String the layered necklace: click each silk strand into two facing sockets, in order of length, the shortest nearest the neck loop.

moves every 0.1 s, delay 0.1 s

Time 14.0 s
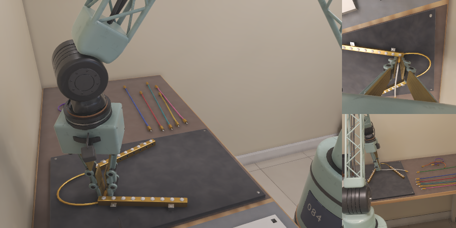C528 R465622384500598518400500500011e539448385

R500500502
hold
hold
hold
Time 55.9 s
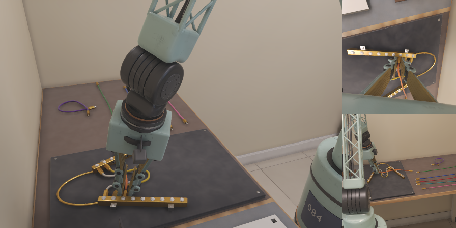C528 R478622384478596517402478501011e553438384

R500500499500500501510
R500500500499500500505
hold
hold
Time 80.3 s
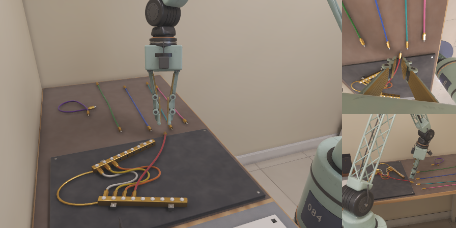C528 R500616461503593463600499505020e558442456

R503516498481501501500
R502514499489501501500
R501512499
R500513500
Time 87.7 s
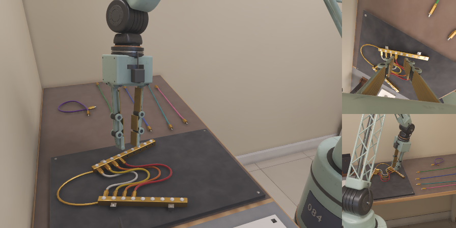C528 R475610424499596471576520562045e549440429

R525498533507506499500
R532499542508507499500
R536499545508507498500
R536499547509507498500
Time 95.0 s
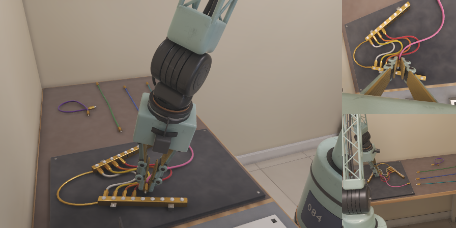C528 R492619389478596516598522500011e561432387

R499501500
R498503499
R497506498500500501500
R497506497
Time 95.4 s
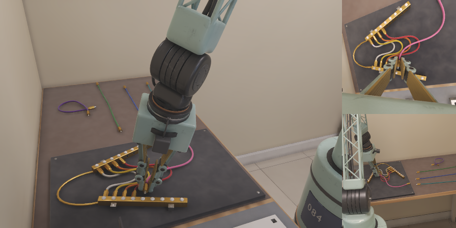C528 R491620388479596516598522500011e560433386

R498504497
R499502496
R499501495
R500500492
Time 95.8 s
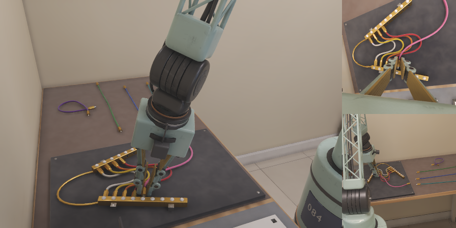C528 R490622387478596516597522500011e559434385

R500500491
R499500489
R499501488
hold
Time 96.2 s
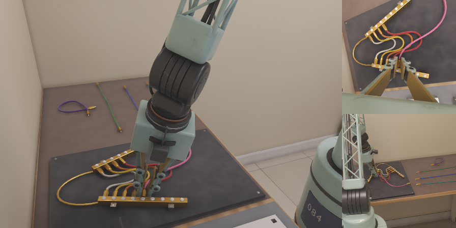C528 R490622384478596517597522500011e559434383

hold
R499501498
R499501502
R500501503
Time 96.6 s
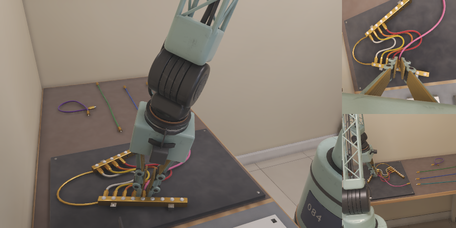C528 R490622384478596517597522500011e559434383

R500501502499500500500
hold
hold
R500500497
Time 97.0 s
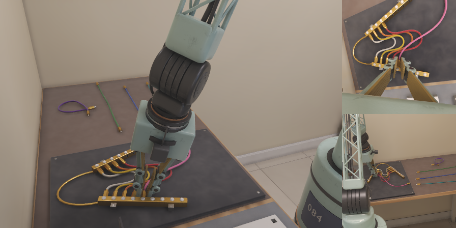C528 R490622384478596515598522500011e559434384

R500500495
R500500497
R499501500499500500510
R500501500498500501505
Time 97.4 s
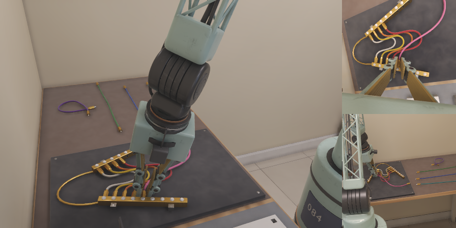C528 R490622384478596517598522500011e559434383

R500501500
hold
hold
hold
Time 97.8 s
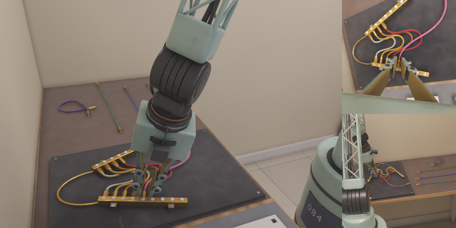C528 R490622384478596516597523499016e559434384

R499499500
R501493499
R503484498500500499529
R507473500499500499500
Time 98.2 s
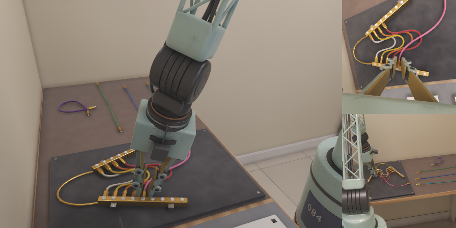C528 R491619384478596516597522499016e562432384

R511468507498500498500
R515474523497500497500
R515485538496500496500
R516495550495501495500
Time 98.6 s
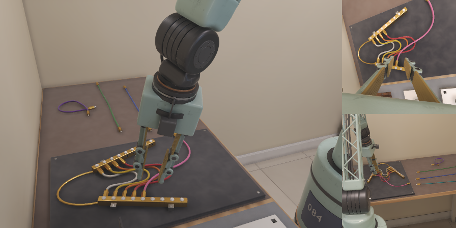C528 R496609392481597512598519499045e573426393

R516497554495501495500
R517498555496501495500
R517498555497501495500
R517498556497501495500
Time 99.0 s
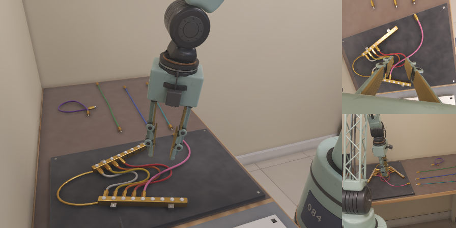C528 R502607414487599504599513497045e576424408

R517499556497501495500
R518499556498501495500
R518498556498500495500
R517498556498500495500
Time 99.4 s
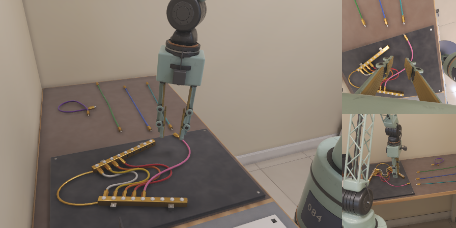C528 R508607437493600497600507496045e578424422

R517499556498501495500
R516499550499501495500
R513499543499501496500
R509500528
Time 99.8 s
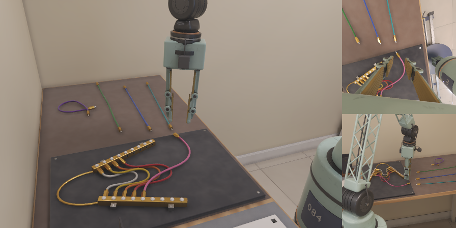C528 R514605457497600492600502495045e579425435

R505501516501500498500
R503501506
R501501502502500498500
hold
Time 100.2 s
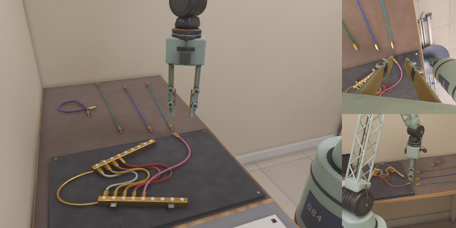C528 R515606461499600492600500494045e578426437

hold
R500502499500496500480
R498504497499491500500
R497508494499483499500
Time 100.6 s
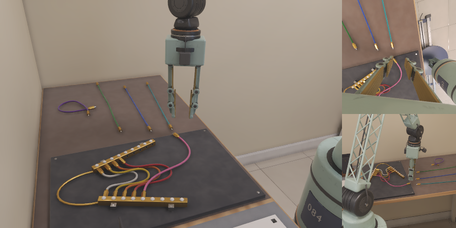C528 R515606461500600492600500500039e577427437

R495511491498476499500
R494514490497471499500
R494514490496469499500
R495513490496471499500
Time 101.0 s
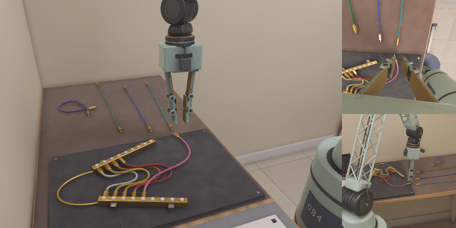C528 R513611457506599490593499538025e569430438

R497512492497474499500
R498510495498482499500
R499510496499490500500
R499513496499496500500
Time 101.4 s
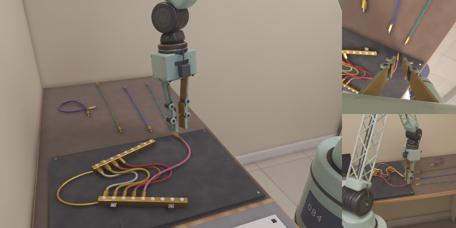C528 R512616454510599489579499562025e563434438

R500515496
R500516497500500500500
R501513498
R501507499
